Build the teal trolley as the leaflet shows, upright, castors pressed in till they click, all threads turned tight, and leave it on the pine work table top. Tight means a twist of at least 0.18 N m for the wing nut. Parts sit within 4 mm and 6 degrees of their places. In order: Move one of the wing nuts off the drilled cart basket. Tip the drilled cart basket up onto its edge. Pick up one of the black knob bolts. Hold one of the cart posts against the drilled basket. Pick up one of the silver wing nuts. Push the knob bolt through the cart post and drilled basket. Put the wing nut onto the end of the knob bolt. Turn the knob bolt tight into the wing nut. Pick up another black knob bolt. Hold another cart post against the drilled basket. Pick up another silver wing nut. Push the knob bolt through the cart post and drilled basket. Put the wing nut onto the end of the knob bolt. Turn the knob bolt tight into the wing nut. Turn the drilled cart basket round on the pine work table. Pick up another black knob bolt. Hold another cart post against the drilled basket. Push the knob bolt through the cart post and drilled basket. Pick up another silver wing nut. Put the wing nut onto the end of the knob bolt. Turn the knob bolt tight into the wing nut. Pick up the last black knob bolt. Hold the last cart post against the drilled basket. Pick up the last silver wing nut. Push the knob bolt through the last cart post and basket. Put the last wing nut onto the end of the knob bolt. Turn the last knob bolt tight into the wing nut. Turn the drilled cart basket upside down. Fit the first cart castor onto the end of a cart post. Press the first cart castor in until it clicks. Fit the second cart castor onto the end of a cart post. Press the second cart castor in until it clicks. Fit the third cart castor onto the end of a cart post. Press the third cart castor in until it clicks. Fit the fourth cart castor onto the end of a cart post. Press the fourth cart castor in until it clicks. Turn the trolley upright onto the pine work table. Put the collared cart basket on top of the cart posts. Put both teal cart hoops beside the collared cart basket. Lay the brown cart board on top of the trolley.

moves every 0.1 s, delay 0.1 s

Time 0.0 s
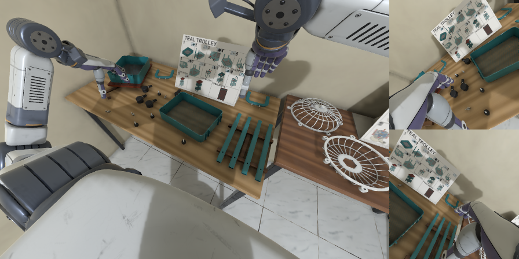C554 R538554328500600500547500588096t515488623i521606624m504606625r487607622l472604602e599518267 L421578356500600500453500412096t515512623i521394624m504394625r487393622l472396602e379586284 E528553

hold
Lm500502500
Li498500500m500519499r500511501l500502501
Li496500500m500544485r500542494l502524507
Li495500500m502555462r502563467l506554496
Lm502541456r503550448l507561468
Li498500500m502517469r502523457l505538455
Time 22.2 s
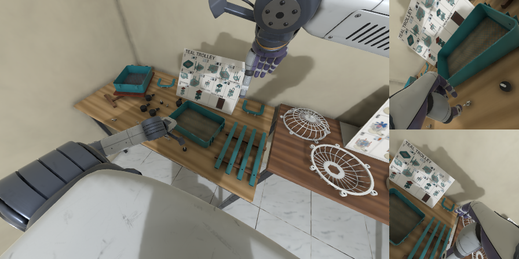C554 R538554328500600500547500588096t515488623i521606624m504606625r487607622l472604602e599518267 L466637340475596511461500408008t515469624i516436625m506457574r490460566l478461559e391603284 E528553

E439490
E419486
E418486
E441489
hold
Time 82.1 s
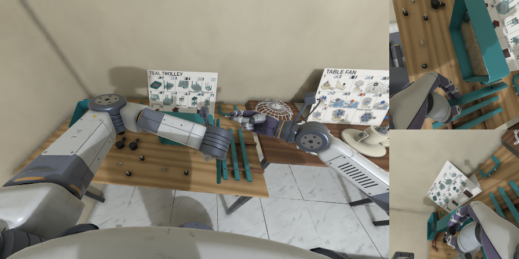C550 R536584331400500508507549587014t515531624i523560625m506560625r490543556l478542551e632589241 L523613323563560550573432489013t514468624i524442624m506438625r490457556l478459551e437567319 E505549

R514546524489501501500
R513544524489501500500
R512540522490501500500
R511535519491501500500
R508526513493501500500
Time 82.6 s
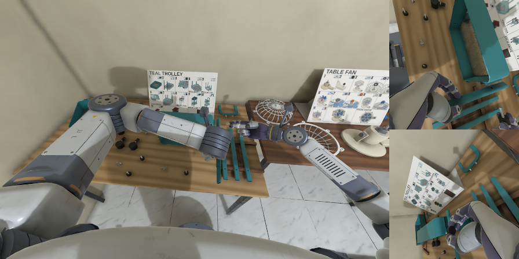C550 R543607344400500509507565575014t515531624i523560625m506560625r490543556l478542551e625598246 L523614323563560550573432490013t514468624i524442624m506438625r490457556l478459551e437567319 E505549

R505516508
R502507504498500500500
R500503502499500499500
R500500500
hold
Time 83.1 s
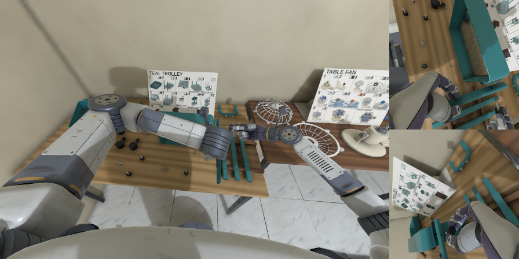C550 R545616348400501509507571570014t515531624i523560625m506560625r490543556l478542551e622601249 L523614323563560550573432489013t514468624i524442624m506438625r490457556l478459551e437567319 E505549

Rt500510497
R500500500 L498500501500500499500
L497500501
L495500501500500498500
L494501502500499497500t500490497
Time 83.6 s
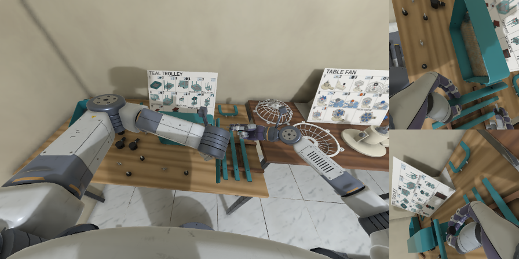C550 R545616348400501510508571570014t514531624i523560625m506560625r490543556l478542551e623600249 L522614323563559550572432490013t514468624i524442624m506438625r490457556l478459551e436567319 E505549

L494501502
L495500501500500499500
L496500500
L496500500
hold
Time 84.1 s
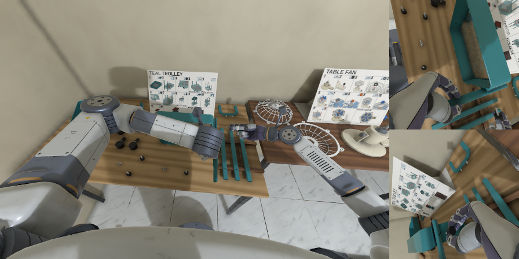C550 R545616348400501510508571570014t514531624i523560625m506560625r490543556l478542551e623600249 L520614324565557550570430490013t515468624i524442624m506438625r490457556l478459551e431568318 E505549

hold
R497500500 L500501500499500500500
R494500501 L500501500498500500500
R490500502 L499501500498500497500
R488500502 L499501501499500494500
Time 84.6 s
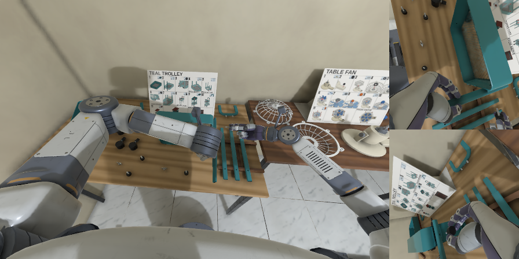C550 R543616349400501510508571570014t514531624i523560625m506560625r490543556l478542551e622601250 L519614324565558549570429491013t515468624i524442624m506438625r490457556l478459551e429568318 E505549

R487499501 L498501501499500491500
R488499501 L498501500499500489500
R492500501 L498501500498500488500
R494501501 L498501500498500488500
R495500500t502510498 L498502500499499488500
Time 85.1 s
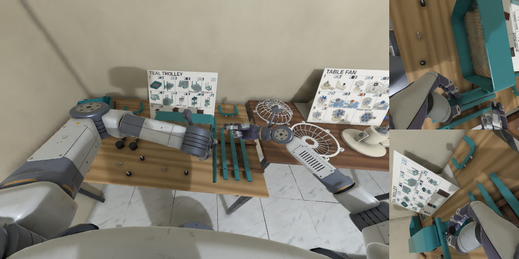C550 R538615349400502510508570571014t514531624i523560625m506560625r490543556l478542551e620602252 L519614324575546548555417493013t515468624i524442624m506437625r490457556l478459551e419573314 E505549

R495500500 L498502500499499487500
R496500501 L498502500499500487500
R496499501 L498502500499500488500
R496499500 L498502500499500488500
R496500500 L498502500498500488500
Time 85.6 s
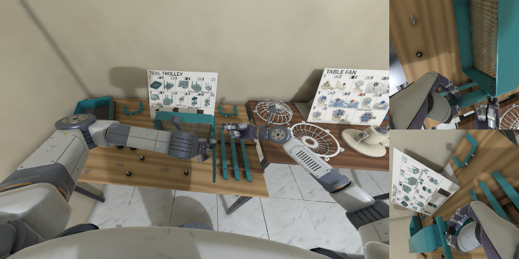C550 R536615349400501510508571570014t515531624i523560625m506560625r490543556l478542551e619603253 L518615324582530548537407495013t515468624i524442624m506437625r490457556l478459551e410579309 E505549

R496500500 L498502499498500488500
R497500500 L498501500499500489500
L499501500500500493500
L500501500501500497500
hold
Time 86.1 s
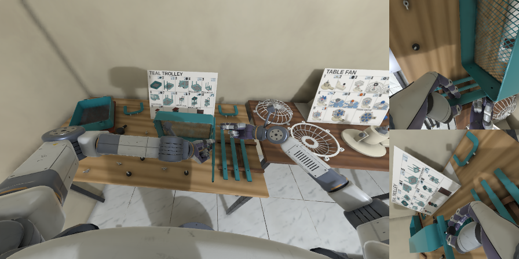C550 R534615349400502510508570571014t515531624i523560625m506560625r490543556l478542551e619603254 L518615324587515548518402497013t515468624i524442624m506437625r490457556l478459551e402584302 E505549

L499500500
hold
hold
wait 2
L500500499
hold
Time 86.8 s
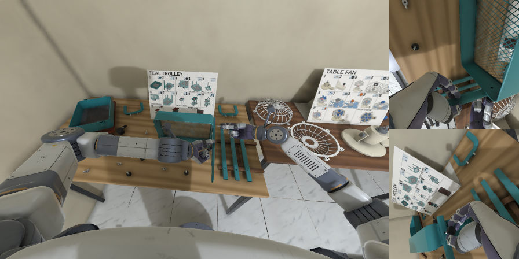C550 R534615349400501510508571570014t515531624i523560625m506560625r490543556l478542551e619603254 L517615324587514548518402496013t515468624i524442624m506437625r490457556l478459551e401585302 E505549

L499500499
hold
hold
hold
R499500500
R498500501500499501500
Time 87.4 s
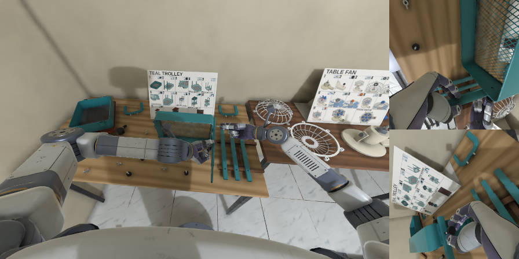C550 R534615349400501510508571570014t515531624i523560625m506560625r490543556l478542551e619603254 L517615324587514548518402496013t515468624i524442624m506437625r490457556l478459551e401585301 E505549

R497500501
R497501501500499500500
R495501500
R494500501500499500500
R494500501
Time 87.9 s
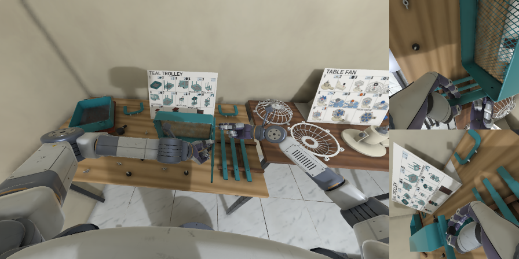C550 R532616350400501508506571571014t515531624i523560625m506560625r490543556l478542551e618604255 L517615324587514548518402496013t515468624i524442624m506437625r490457556l478459551e401585301 E505549

R494500501
R494500501
R494500501
R494500500
R494500500
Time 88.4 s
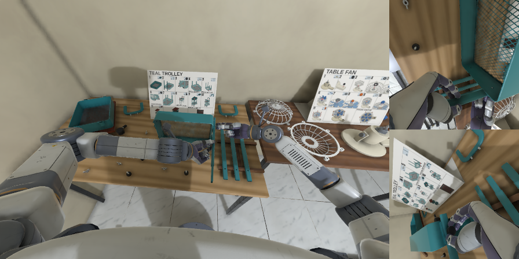C550 R529616350400501507506571571014t515531624i523560625m506560625r490543556l478542551e616605256 L517615324587514548518402496013t515468624i524442624m506437625r490457556l478459551e401585301 E505549

R496500500
R497500500
Rt500510497i500495498
hold
hold
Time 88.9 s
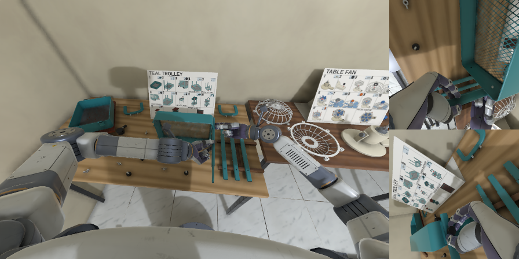C550 R527616350400501508506571571014t515531624i524560625m506560625r490543556l478542551e615605257 L517615324587514548518402496013t515468624i524442624m506437625r490457556l478459551e401585301 E505549

hold
Lt500495499m500505498
Lt499500500m500501500
Lt500502500i500498500m500498500
Lt500504500i500495500m500496500
Lt500509500i501488501m500491500r500501502l500501501
Li500489501m500491500r500501504l500501504
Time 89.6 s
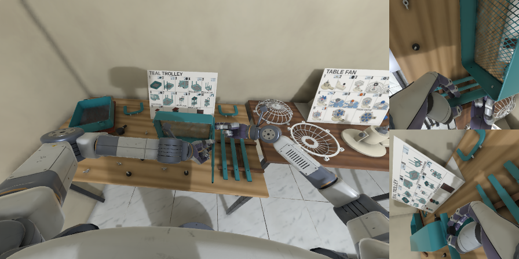C550 R527616350400501508506571571014t514531624i524560625m506560625r490543556l478542551e615605257 L517615324587514548518402496020t515471624i524439624m506434625r490457556l478459551e401585301 E505549

Lm500496500l500501503
L500500500r500501506l501501505
Li500499500r500501505l501501504
Rt502510497 Lm500501500r500501505l501501504
Lr500500502
